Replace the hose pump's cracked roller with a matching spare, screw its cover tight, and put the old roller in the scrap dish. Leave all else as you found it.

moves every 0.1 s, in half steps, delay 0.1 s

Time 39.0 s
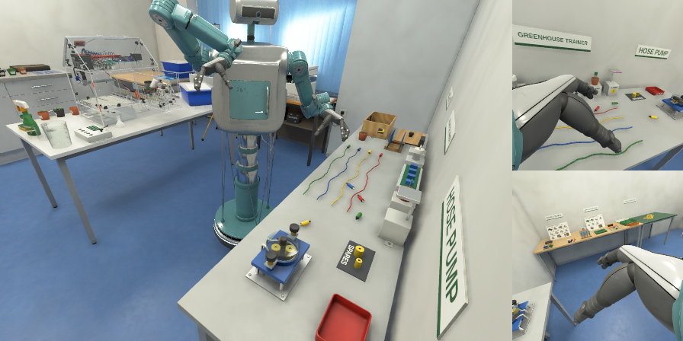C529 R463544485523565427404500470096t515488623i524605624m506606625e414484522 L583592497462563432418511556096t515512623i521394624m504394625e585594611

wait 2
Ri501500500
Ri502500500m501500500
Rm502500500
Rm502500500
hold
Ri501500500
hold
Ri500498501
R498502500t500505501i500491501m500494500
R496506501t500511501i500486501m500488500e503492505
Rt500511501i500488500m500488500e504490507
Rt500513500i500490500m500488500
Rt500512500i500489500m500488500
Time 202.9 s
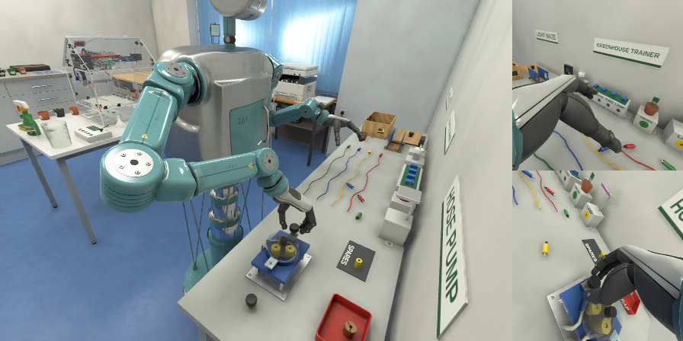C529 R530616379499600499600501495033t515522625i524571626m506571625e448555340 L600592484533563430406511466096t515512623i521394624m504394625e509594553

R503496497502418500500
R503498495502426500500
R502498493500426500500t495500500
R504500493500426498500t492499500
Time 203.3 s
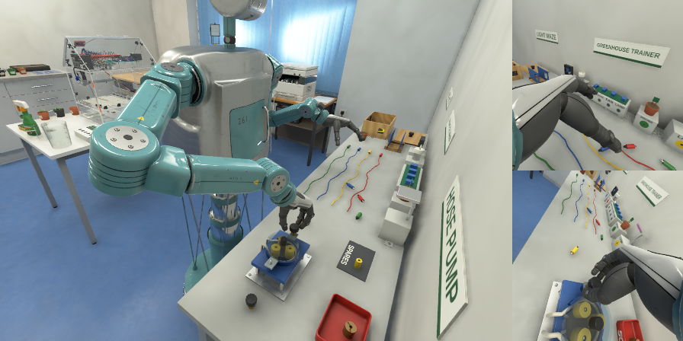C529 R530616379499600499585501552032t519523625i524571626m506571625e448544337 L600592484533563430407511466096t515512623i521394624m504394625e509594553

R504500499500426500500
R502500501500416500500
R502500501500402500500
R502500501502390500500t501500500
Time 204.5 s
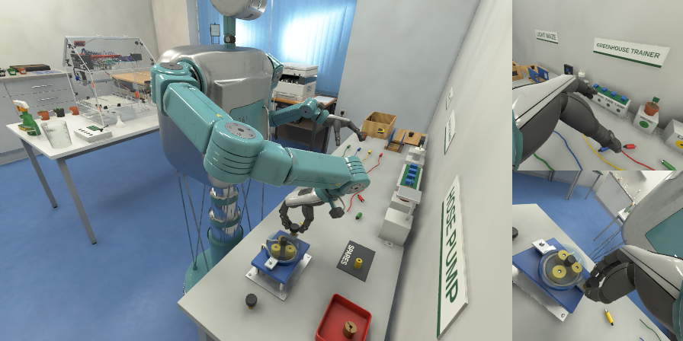C529 R530615379500600501411500546023t515527625i524565626m506565625e490546351 L600592484533563430407511466096t515512623i521394624m504394625e509594552

Rt500501500i500498500m500499500
R502502500498508499500t500508498i499495498m500498498
R501502498498526499500t501514496i499492497m500496497
R500500498500554500500t500512497i499493498m500495498
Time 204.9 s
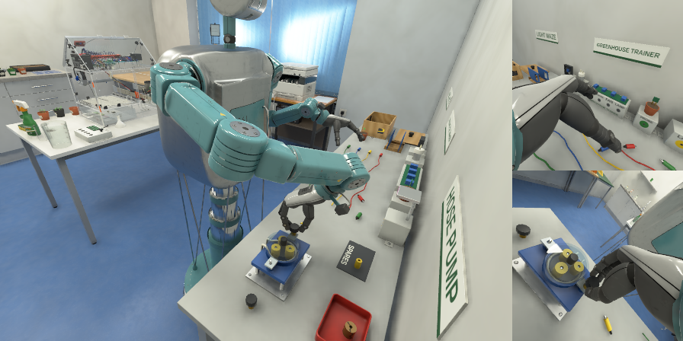C529 R530615379500600500409500541021t515528625i524564626m506564625e492546353 L600592484533563430407511466096t515512623i521394624m504394625e509594552

R500500498500584500500t501512497i499493498m500494498e451504467
R500500498500606500500t502512497
R500500498500612500500t503513497i499492498m500493498e419502456
R500500498501614498500t503515495i498491497m500492497
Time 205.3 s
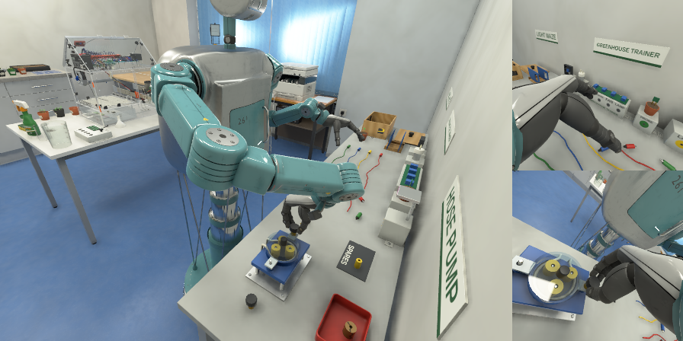C529 R530616379500600499450501587020t514529624i524564626m506564625e483547347 L600592484533563430406511466096t515512623i521394624m504394625e509594553

R500500498501614498500e400494461
R498502499502614500500
R498500499500614500500t503515496
R498500499500604500500e423478482
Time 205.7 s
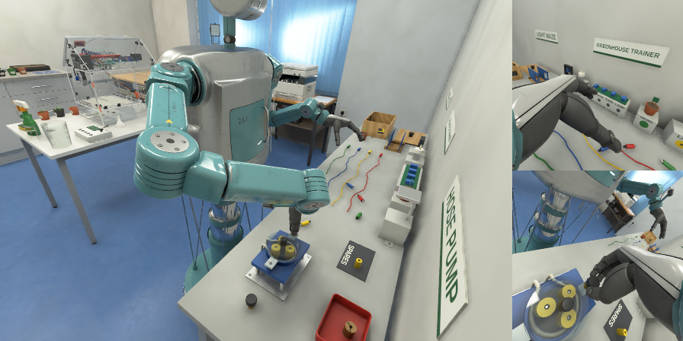C529 R530616379500600499529501596019t514529624i524564625m507564625e464547339 L600592484533563429406511466096t515512623i521394624m504394625e509594553

R498500499500590498500
R498502499500578498500
R498502499502574500500
R496502501502574500500
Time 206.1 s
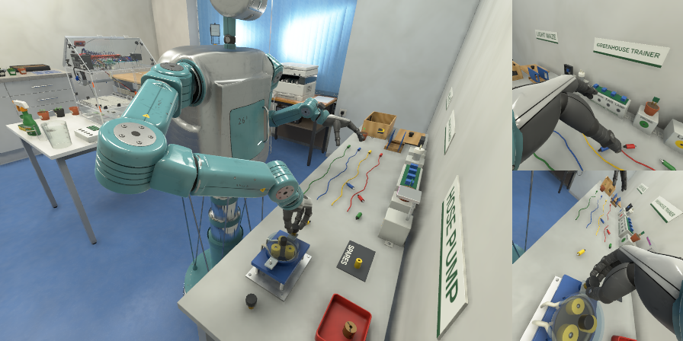C529 R530616379500600499580501560019t515530624i524564625m507564625e451543337 L600592484533563429407511466096t515512623i521394624m504394625e509594553

R496502501500574500500
R496502501500580500500
R498502500498590500500
R498502500498602499500t505514496
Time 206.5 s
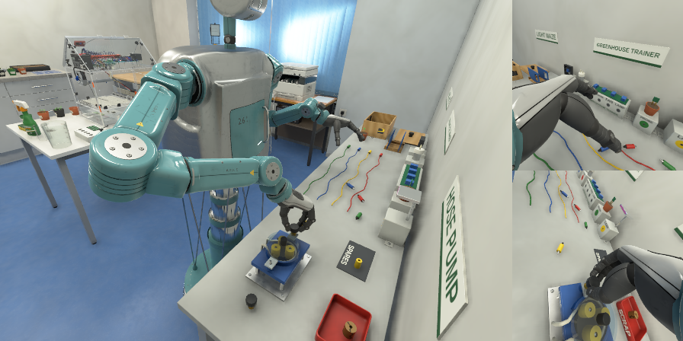C529 R530616379499600500600501509019t513530624i524564625m507564625e447548337 L600592484533563430407511466096t515512623i521394624m504394625e509594552

R500500500500610498500
R500500498500614498500
R500500498498614500500t508515496m499490497
R498500500498604500500t503509498i499495499m499495498e584558549
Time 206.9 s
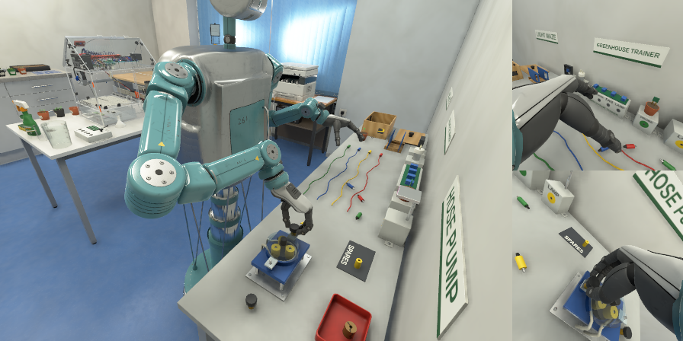C529 R530616379500600501577500436019t514529624i524564625m507564625e456560342 L600592484533563430407511466096t515512623i521394624m504394625e509594552

R498500500498576500500t499502500i500499500m500500499
R498500500498546500500t499500500i500501500m500502500
Rt500499500i500502500m501502500
R498502500500506500500t500498499i500502499m500503500
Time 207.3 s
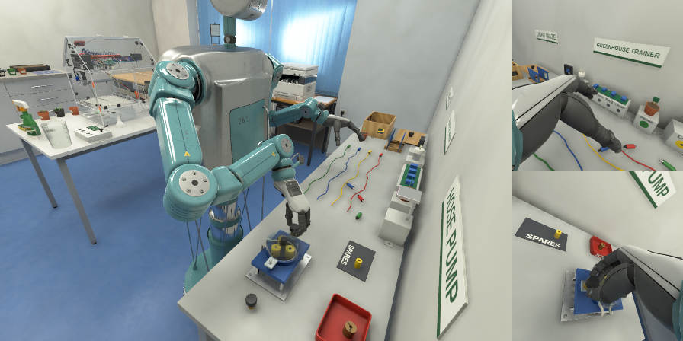C529 R530616379500600500539500408022t512528624i525565626m507566625e468570350 L600592484533563430407511466096t515512623i521394624m504394625e509594552

R500502500t500497499i500502499m500503500
Rt501495500i499505500m500504500
Rt502496500m500505500
R500496500500498500500t502498501
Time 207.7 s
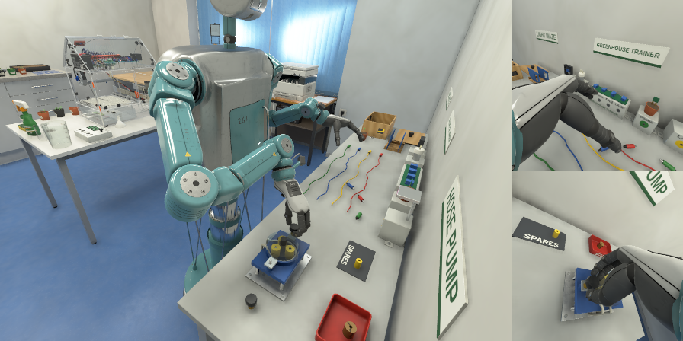C529 R530616379500600500538500407029t513524624i524569625m507569625e469570351 L600592484533563430407511466096t515512623i521394624m504394625e509594552

R500478500500488500500i500501500
R500460498500474500500t501497500i500502500m500503500
R490448486500456500500t501497500i500502500m500502500
R478448468500442500500i500502500e423432447
